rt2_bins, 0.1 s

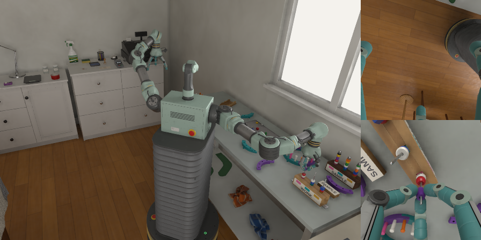R -30 -701 134, 0 0 -100, 26 96 0, 11, tips 0 -14 147, 12 6 147, -12 6 147. L 498 414 398, 0 0 -100, 0 -100 0, 142, tips 0 82 147, 71 -41 147, -71 -41 147. Base. Camera -1323 -427 1044, 82 29 -49, 34 -94 2

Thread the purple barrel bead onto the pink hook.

0 128 128 125 128 128 128 255 128 129 127 128 128 128 128 129 128 128 128 128 128 128 128 0 128 128 128 128 128 128 128 128 128 128 128 128
